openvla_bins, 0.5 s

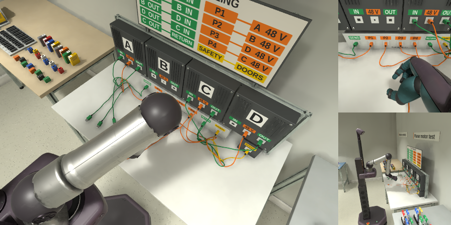R -123 86 990, -34 6 94, 83 -45 33, 15, tips 14 26 124, 15 68 125, 6 44 74, -10 40 66, -21 40 59. Base. Camera 1760, 3 -56 -83

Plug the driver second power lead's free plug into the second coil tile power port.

122 144 122 129 94 80 38 128 128 128 128 128 128 128 128 128 128 128 128 128 128 128 128 128 128
